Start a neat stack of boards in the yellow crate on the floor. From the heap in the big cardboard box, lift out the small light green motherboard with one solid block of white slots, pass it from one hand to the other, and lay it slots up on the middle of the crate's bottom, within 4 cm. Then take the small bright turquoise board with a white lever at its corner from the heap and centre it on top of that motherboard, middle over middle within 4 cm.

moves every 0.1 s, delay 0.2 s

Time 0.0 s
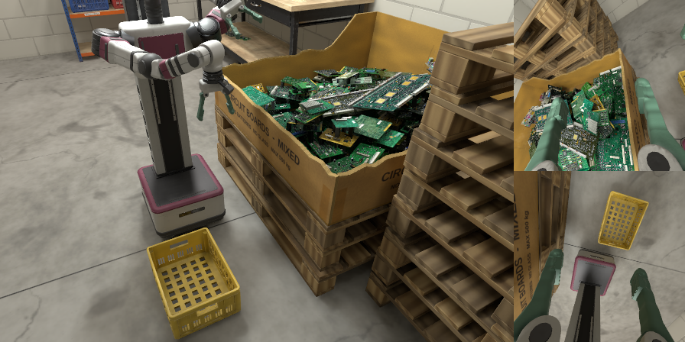C536 R465642524500600500410500456100e411605544 L494589603566550444425538445100e489563684

hold
R500497500 L500497500
R500491500e500491500 L500491500e500491500
R500483500e500483500 L500483500e500482500
R500477500e500478500 L499477500e499478501
R499475501e500476500 L499475500e497479501
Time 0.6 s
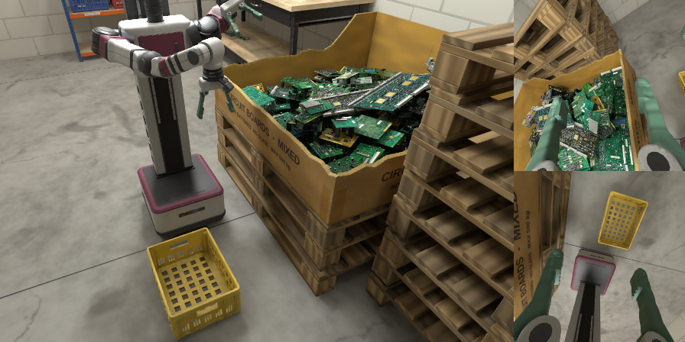C536 R465638524500600500410500456100e411601544 L494585603566550444425538445100e488559684

R499477500e500478500 L500477500e498480501
R500480500e500480500 L500480500e500481500
R500481500e500481500 L500481500e501481500
R500482500e500481500 L500482500e501480500
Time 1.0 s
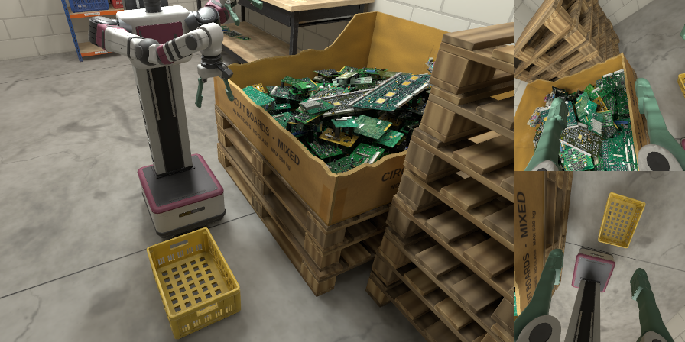C536 R465628524500600500410500456100e411591544 L494575603566550444425538445100e488550685

R500486500e500485500 L500486500e503481498
L499493500e503488498
R500499500
hold
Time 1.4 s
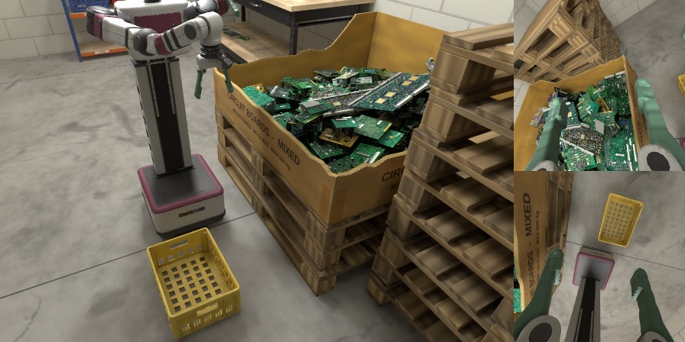C536 R465622524500600500410500456100e411585545 L494569603566550444425538445100e489542684

hold
hold
R500499500500506499500 L506502494499499502500
R501498500501514498500 L514504487498498504500
